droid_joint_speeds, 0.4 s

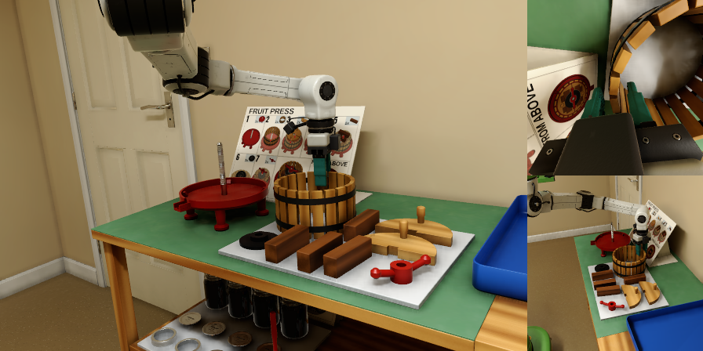R joints -47 74 96 69 -77 -79 48, 882 73 101, 1 0 -100, -96 -29 -1, 36. Torso joints 461. Base. Camera -77 -497 391, 76 61 -24, 61 -79 -7

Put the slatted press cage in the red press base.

[-0.01, 0.00, 0.00, 0.01, 0.00, 0.00, -0.01, 1.00, 0.000, 0.000, 0.000, 0.000]
